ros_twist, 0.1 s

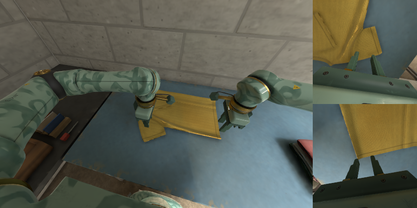R 467 -193 892, 0 1 -100, 100 -1 0, 34. L 412 116 893, 1 0 -100, -100 -1 -1, 36. Base. Camera 171 19 1299, 64 16 -76, 24 -97 0

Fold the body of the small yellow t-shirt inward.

right_twist: {linear: {x: -0.033, y: 0.000, z: -0.060}, angular: {x: 0.00, y: 0.00, z: 0.00}}
right_gripper: {position: 0.034}
left_twist: {linear: {x: -0.061, y: -0.025, z: -0.066}, angular: {x: 0.00, y: 0.00, z: 0.00}}
left_gripper: {position: 0.036}
cmd_vel: {linear: {x: 0.000, y: 0.000}, angular: {z: 0.00}}
